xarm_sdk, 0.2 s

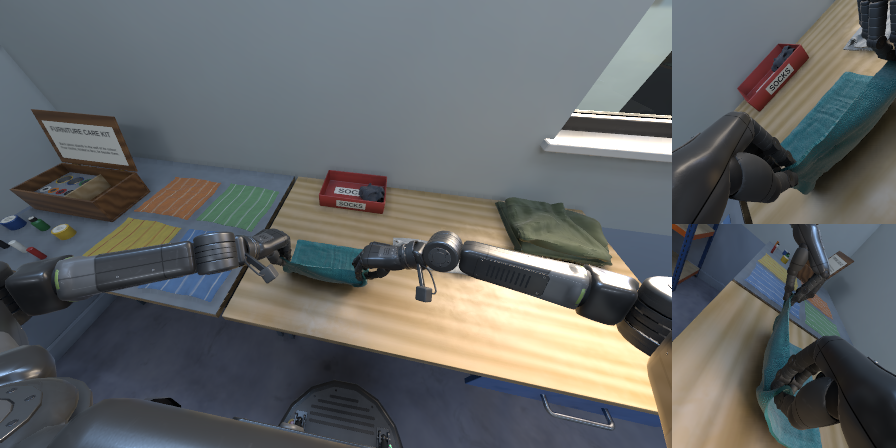R 400 -12 901, 4 24 -97, 18 95 24, 0, tips 14 45 122, 23 56 125, 4 56 125, -12 50 122, -28 52 109. L 402 210 926, 14 -5 -99, -93 35 -15, 0, tips 15 -39 125, 21 -53 126, 2 -48 126, -13 -47 121, -27 -49 110. Base. Head 9 46. Camera 75 14 1440, 68 11 -72, 16 -99 0
right.set_servo_cartesian([399.6, -12.2, 900.9, 165.9, -0.1, 169.5])
right.set_gripper_position(0)
right.move_thumb(13.7, 45.2, 121.7)
right.move_index(22.9, 55.8, 125.4)
right.move_middle(4.1, 55.9, 125.0)
right.move_ring(-12.4, 50.2, 121.8)
right.move_little(-27.7, 51.7, 109.4)
left.set_servo_cartesian([402.4, 210.3, 926.2, -171.5, 0.0, -110.4])
left.set_gripper_position(0)
left.move_thumb(15.3, -39.1, 125.1)
left.move_index(21.5, -53.0, 126.5)
left.move_middle(2.0, -47.9, 125.6)
left.move_ring(-12.6, -47.0, 121.4)
left.move_little(-27.5, -48.6, 109.6)
base.move(0.0, 0.0, 0.0)
head.move(9.0, 45.8)

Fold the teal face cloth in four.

right.set_servo_cartesian([400.1, -12.1, 901.1, 165.9, -0.1, 169.6])
right.move_thumb(18.9, 71.1, 107.6)
right.move_index(19.8, 37.3, 116.6)
right.move_middle(4.5, 46.9, 120.3)
right.move_ring(-12.4, 50.6, 121.8)
right.move_little(-27.6, 52.2, 109.5)
left.set_servo_cartesian([402.1, 210.8, 926.2, -171.5, 0.0, -110.5])
left.move_thumb(20.1, -77.0, 105.3)
left.move_index(19.0, -28.8, 115.1)
left.move_middle(4.7, -39.3, 120.1)
left.move_ring(-12.6, -46.6, 121.2)
base.move(0.2, -0.2, 0.0)
